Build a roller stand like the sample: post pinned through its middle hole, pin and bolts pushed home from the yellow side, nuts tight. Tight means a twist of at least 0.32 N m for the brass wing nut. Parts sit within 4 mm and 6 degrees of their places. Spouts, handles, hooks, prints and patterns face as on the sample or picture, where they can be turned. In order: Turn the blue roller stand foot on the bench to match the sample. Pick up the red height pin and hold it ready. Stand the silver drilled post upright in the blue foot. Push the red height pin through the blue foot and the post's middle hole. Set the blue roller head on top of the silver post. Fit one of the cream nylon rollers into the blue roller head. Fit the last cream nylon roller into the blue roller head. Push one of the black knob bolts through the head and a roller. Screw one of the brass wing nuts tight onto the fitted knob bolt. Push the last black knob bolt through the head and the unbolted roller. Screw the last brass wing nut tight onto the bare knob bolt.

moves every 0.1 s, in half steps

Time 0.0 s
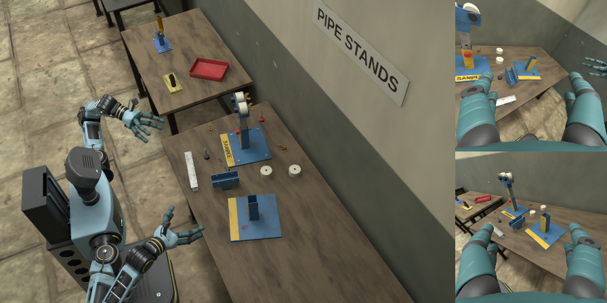C551 R439828436554534577580508440112t519434631i519566631m481566631r481434631e364855353 L401823542585532459473460412112t519566631i519434631m481434631r481566631e310856601

R498500499 L498500499
R498496499 L498496499
R498490499e500490500 L498490499e500490500
R500478500e500478500 L498478499e498478499
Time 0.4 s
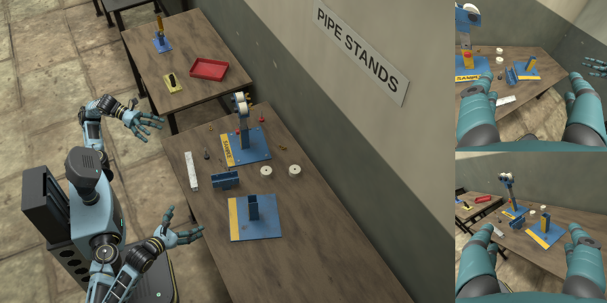C551 R439827436554534577580508440112t519434631i519566631m481566631r481434631e364855353 L401822542585532459473460412112t519566631i519434631m481434631r481566631e311856601

R498466499e498466499 L500466500e494464498
R498456499e500456500 L498456499e498456499
R498446499e504450499 L497446501e511454504
R499436502e513448500 L498436499e527452507
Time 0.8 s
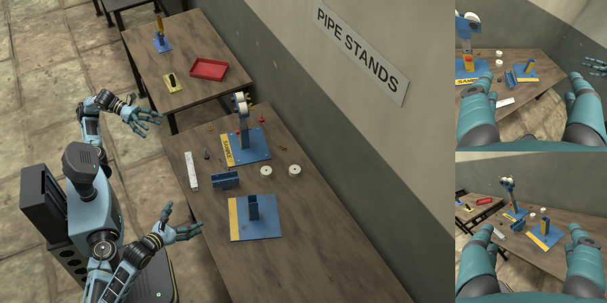C551 R439819436554534577580508440112t519434631i519566631m481566631r481434631e364849353 L401814542585532459473460412112t519566631i519434631m481434631r481566631e311849601

R497436501e510446501 L500434500e525450507
R497440501e504446499 L500442500e509446503
R498444499e498446499 L498446499e498446499
R498446499e498446499 L496446499e496446499
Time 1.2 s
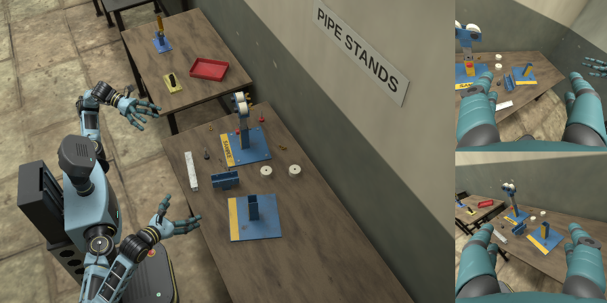C551 R439809436554534577580508440112t519434631i519566631m481566631r481434631e365839353 L401804542585532459473460412112t519566631i519434631m481434631r481566631e314841602

R498446499e498446499 L498444499e498446499
R498444499e500444500 L498444499e500444500
R498444499e500444500 L500444500e500446500
R498442499e500444500 L498444499e502446501
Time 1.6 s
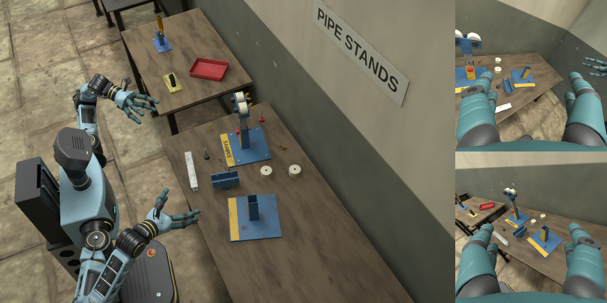C551 R439799436554534577580508440112t519434631i519566631m481566631r481434631e365830353 L401794542585532459473460412112t519566631i519434631m481434631r481566631e314831602

R497446501e498446499 L498446499e496446499
R497446501e498446499 L498446499e496446499
R498446499e500446500 L498446499e498446499
R498444499e500446500 L498446499e500446500
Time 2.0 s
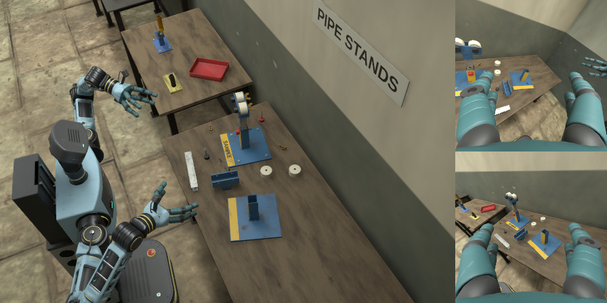C551 R439790436554534577580508440112t519434631i519566631m481566631r481434631e365820353 L401785542585532459473460412112t519566631i519434631m481434631r481566631e314822602

R498446499e500446500 L498446499e500448500
R498448499e498446499 L497448501e496448499
R498448499e500448500 L497446501e500448500
R497446501e500448500 L498446499e500448500
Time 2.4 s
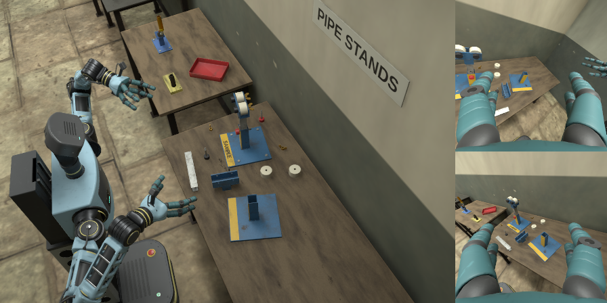C551 R439781436554534577580508440112t519434631i519566631m481566631r481434631e365811353 L401776542585532459473460412112t519566631i519434631m481434631r481566631e314813602

R497446501e500446500 L498446499e500446500
R498446499e500446500 L498448499e498446499
R498448499e498448499 L498448499e494446498
R498454499e492446499 L498454499e480444495
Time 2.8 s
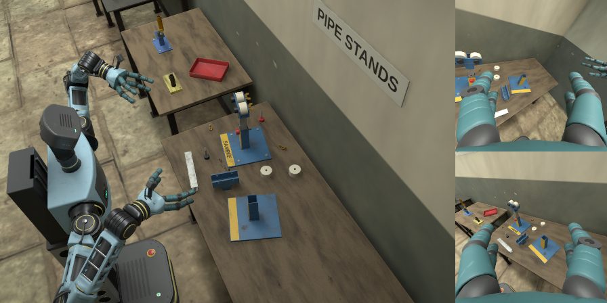C551 R439772436554534577580508440112t519434631i519566631m481566631r481434631e365802353 L401767542585532459473460412112t519566631i519434631m481434631r481566631e314803602

R498464499e487452500 L498462499e473448493
R498476499e489466500 L498474499e480464495
hold
R498494499
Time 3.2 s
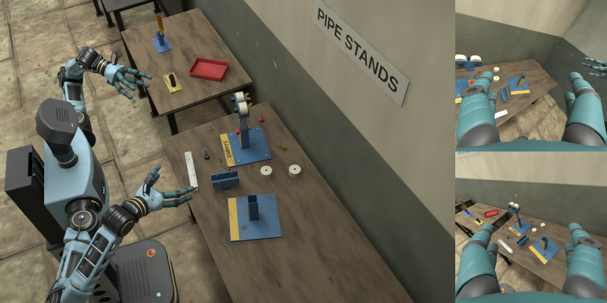C551 R439768436554534577580508440112t519434631i519566631m481566631r481434631e363796353 L401763542585532459473460412112t519566631i519434631m481434631r481566631e310796601

hold
hold
hold
hold
B501500500
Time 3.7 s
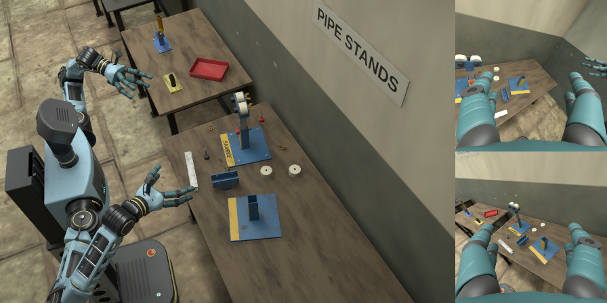C551 R439768436554534577580508440112t519434631i519566631m481566631r481434631e364796353 L401763542585532459473460412112t519566631i519434631m481434631r481566631e311796601

B507499497
B519498493
B531497489
L514504503 B542497485
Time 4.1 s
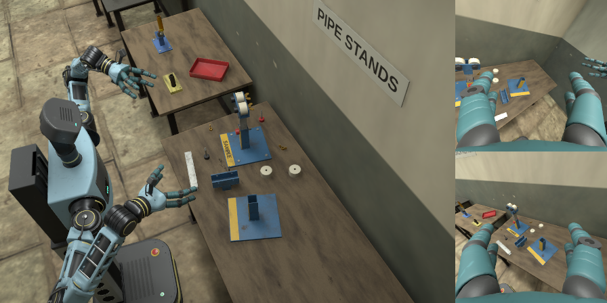C551 R443767435556534576578508439112t519434631i519566631m481566631r481434631e369796354 L407762542585532457471460413112t519566631i519434631m481434631r481566631e320796602

B550496482
B555495480
B557494480
B556494480
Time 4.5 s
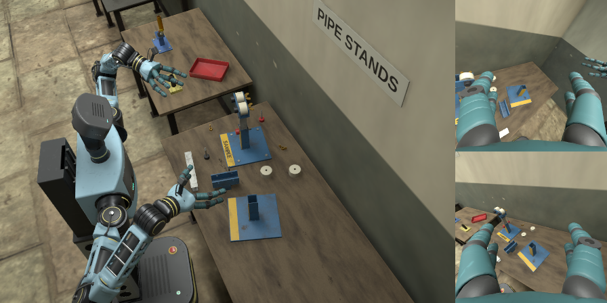C551 R466768432560534572575508434112t519434631i519566631m481566631r481434631e384796356 L436763541582532452466460415112t519566631i519434631m481434631r481566631e350796606

B552495481
B545496483
B536497487
B525498491
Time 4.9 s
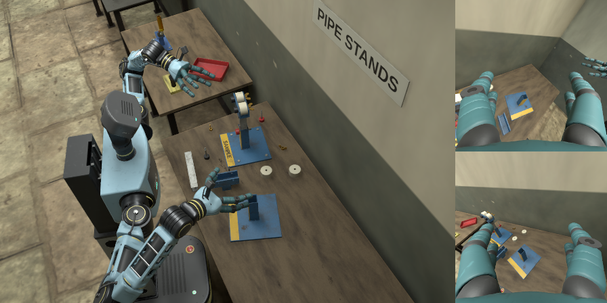C551 R484768428563535569571509430112t519434631i519566631m481566631r481434631e398796356 L460763539579533448462460417112t519566631i519434631m481434631r481566631e376796608

B513499495
hold
hold
hold
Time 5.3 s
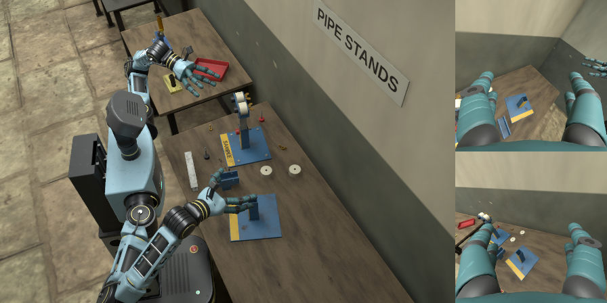C551 R485768427564534569571508430112t519434631i519566631m481566631r481434631e400796356 L462763538579532448461460417112t519566631i519434631m481434631r481566631e380796609

hold
hold
hold
hold
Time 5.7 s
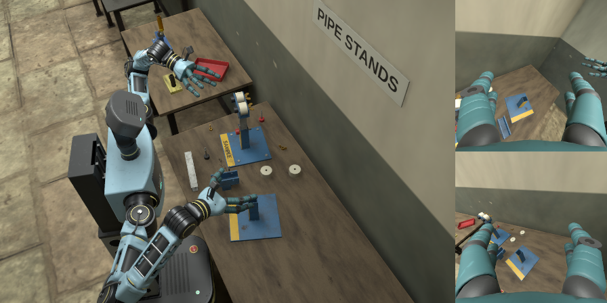C551 R486768428564534569571508430112t519434631i519566631m481566631r481434631e400796356 L463763538579532448461460417112t519566631i519434631m481434631r481566631e381796609

hold
R494512504500500506500t500505500i500495500m500495500r500505500 L506512496501502504500t500495500i500505500m500505500r500495500
R492528512498500516500 L520528490501502509500
R489552519496502530500t500505500 L538550482501504515500t500495500i500505500m500505500r500495500
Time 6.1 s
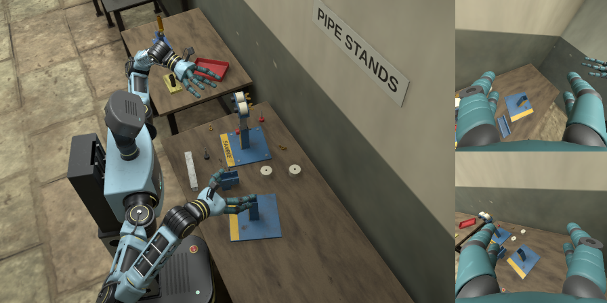C551 R485770428563537569570511430108t519438631i519562631m481562631r481438631e400795356 L464765538578534447461459417109t519562631i519437631m481437631r481563631e383797609

R484568528494504540500t500504500i500496500m500496500r500504500 L554568474501506522500t500495500i500505500m500505500r500495500
R480580533494504547500t500504500i500496500m500496500r500504500 L562580469501508526500t500495500i500505500m500505500r500495500
R477582534493506550500t500504500i500496500m500496500r500504500 L564586467503508527500t500496500i500504500m500504500r500496500
R477584534491506550500t500504500i500496500m500496500r500504500 L564588467505508527500t500496500i500504500m500504500r500496500
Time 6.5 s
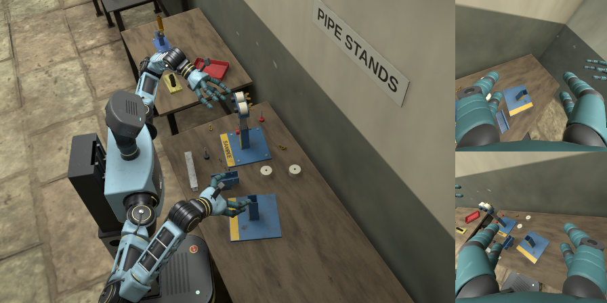C551 R483783434553554566564526427098t519443631i519557631m481557631r481443631e403794356 L474778533570545444464455418097t519556631i519443631m481443631r481557631e398801610

R477584536489506549500t500504500i500496500m500496500r500504500 L563590467506508525500t500496500i500504500m500504500r500496500
R476584538487508549500t500504500i500496500m500496500r500504500 L563590467508506526500t500496500i500504500m500504500r500496500
R474586538485508548500t500504500i500496500m500496500r500504500 L563590467508506526500t500496500i500504500m500504500r500496500
R474588538482510547500t500504500i500496500m500496500r500504500 L563590467510504525500t500496500i500504500m500504500r500496500
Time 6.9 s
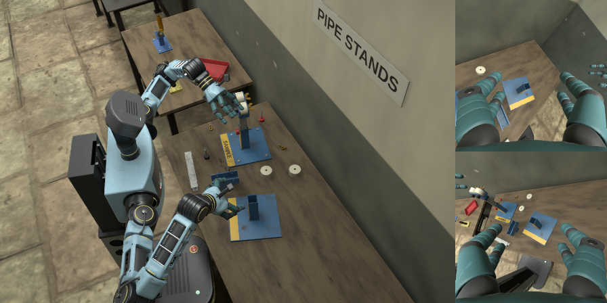C551 R479798440537571559551537423089t519448631i519553631m481553631r481447631e415796356 L485794527559557443467452418088t519551631i519447631m481447631r481552631e414806607

R474590538480510544500t500504500i500496500m500496500r500504500 L563590467512504525500t500496500i500504500m500504500r500496500
R476590538480510540500t500504500i500496500m500496500r500504500 L562590469515502524500t500496500i500504500m500504500r500496500
R476590538480512538500t500504500i500496500m500496500r500504500 L560592468515502522500t500495500i500504500m500504500r500496500
R474590538480512533500t500504500i500496500m500496500r500504500 L560592468516500520500t500495500i500504500m500504500r500496500
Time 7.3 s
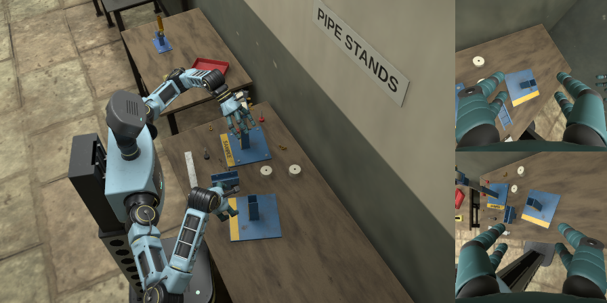C551 R475814446521585549536539415079t519453631i519549631m481549631r481451631e432805360 L496810521548570447473454415078t519546631i519452631m481452631r481548631e427811600

R474590538479510531500t500504500i500496500m500496500r500504500 L558592467517500519500t500495500i500504500m500504500r500496500
R474592538480510527500t500504500i500496500m500496500r500504500 L557592469519498519500t500495500i500504500m500504500r500496500e561510452
R477594536481510525500t500504500i500496500m500496500r500504500e554534538 L559592470519496517500t500495500i500505500m500505500r500496500
R477594534480510521500t500504500i500496500m500496500r500504500 L557592469520494515500t500495500i500505500m500505500r500495500
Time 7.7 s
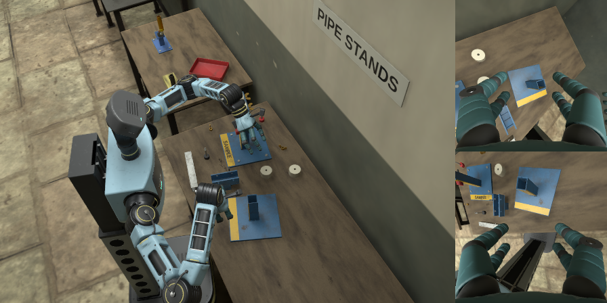C551 R471831452508593537524534409070t519458631i519544631m481544631r481456631e444812366 L507826516539580455478460411067t519540631i519456631m481456631r481544631e438814592

R478594533481510519500t500504500i500496500m500496500r500504500 L557594471521494514500t500495500i500505500m500505500r500495500
R479594531482508515500t500505500i500496500m500496500r500504500 L555594470523492512500t500495500i500505500m500505500r500495500
R479596529483508513500t500505500i500496500m500496500r500504500 L554596472524490510500t500495500i500505500m500505500r500495500
R479596529485508512500t500505500i500496500m500496500r500504500 L554596472524490510500t500495500i500505500m500505500r500495500
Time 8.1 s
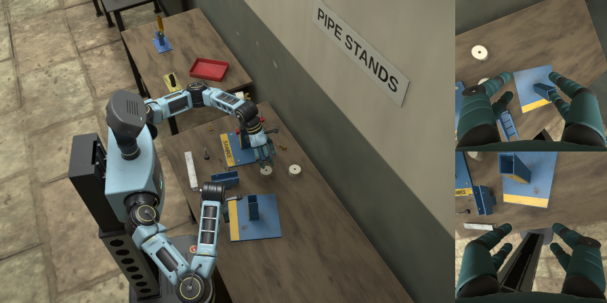C551 R467848457500597526516526405060t519464631i519540631m481540631r481460631e450819373 L517843511533588467485470406056t519534631i519462631m481462631r481538631e447816581

R480596527486508510500t500505500i500496500m500496500r500504500 L552596472523488508500t500495500i500505500m500505500r500495500
R481596525487508506500t500505500i500495500m500495500r500505500 L550598473523486506500t500495500i500505500m500505500r500495500
R483598524488506504500t500505500i500495500m500495500r500505500 L547600474521486505500t500495500i500505500m500505500r500495500
R483598524490506503500t500505500i500495500m500495500r500505500 L546602478522484504500t500495500i500505500m500505500r500495500
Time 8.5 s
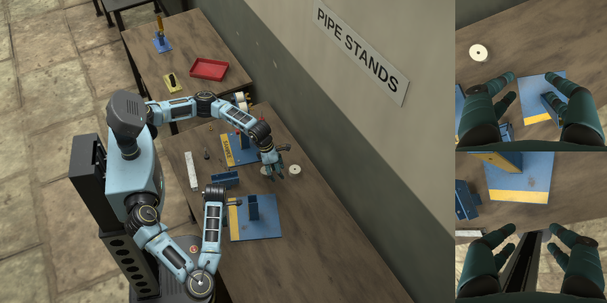C551 R464865462496598518510518402049t519470631i519535631m481535631r481465631e453827379 L525861506529594481493483402044t519528631i519467631m481467631r481533631e454818568

R484598522490506503500t500506500i500495500m500495500r500505500 L541602480522484504500t500495500i500505500m500505500r500495500
R485596520493506502500t500506500i500495500m500495500r500505500 L536604483520484503500t500494500i500505500m500505500r500495500
R486594516493506502500t500506500i500494500m500494500r500506500 L526604486518486502500t500495500i500505500m500505500r500495500
R490584511t500506500i500494500m500494500r500506500 L517596493513488500500t500494500i500506500m500506500r500494500
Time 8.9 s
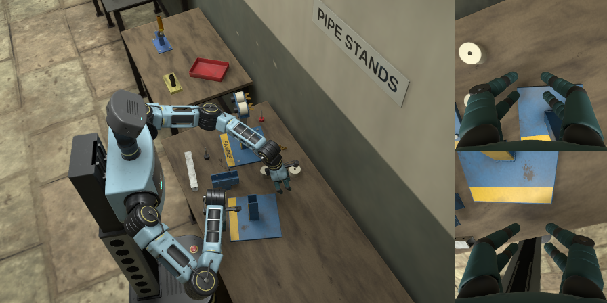C551 R462882465494599513506513401037t519477631i519529632m481529632r481471632e453834383 L532879503527596495502494400032t519521631i519473631m481473631r481527631e457822554

R494572506t500506500i500494500m500494500r500506500 L510584497509492499500t500494500i500506500m500506500r500494500
R497554503t500506500i500494500m500494500r500506500 L504564501t500494500i500506500m500506500r500494500
R497538501t500506500i500494500m500494500r500506500 L499544502t500494500i500506500m500506500r500494500
R497520501t500506500i500494500m500494500r500506500 Lt500494500i500506500m500506500r500494500
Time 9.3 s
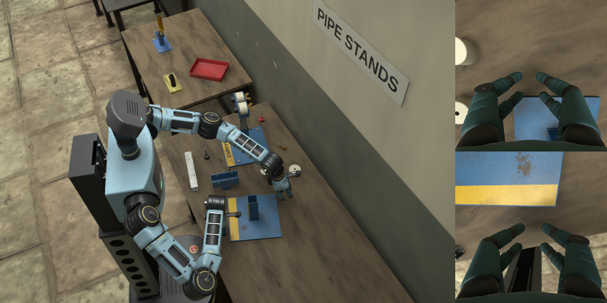C551 R462892466494599512505512401022t519484631i519522632m481522632r481478632e451838384 L533891502527596500505499400018t519514631i519480631m481480631r481520631e457826547

Rt500506500i500494500m500494500r500506500 L497510501501500498500t500494500i500506500m500506500r500494500
Rt500506500i500494500m500494500r500506500 Lt500494500i500506500m500506500r500494500
Rt500506500i500494500m500494500r500506500 Lt500494500i500506500m500506500r500494500
Rt500506500i500494500m500494500r500506500 Li500506500m500506500r500494500
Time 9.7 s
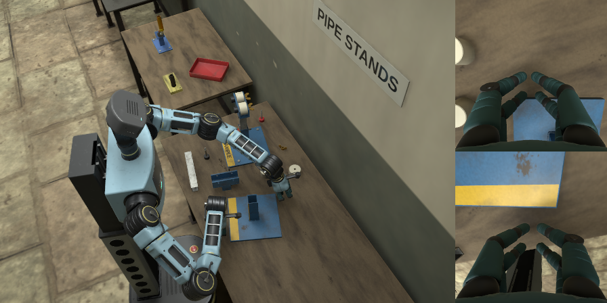C551 R462894466494599512505513401008t519492631i519516632m481516632r481484632e451838384 L533893502528596500505499400004t519506631i519487631m481487631r481514631e457826547

Ri500494500m500494500r500506500 Li500506500m500506500r500494500
Ri500494500m500494500r500506500 Li500506500m500506500r500494500
Ri500494500m500494500r500506500 Li500506500m500506500r500494500
R497498501i500494500m500494500r500506500 L497496503t500495498i500507497m500506497r500494497
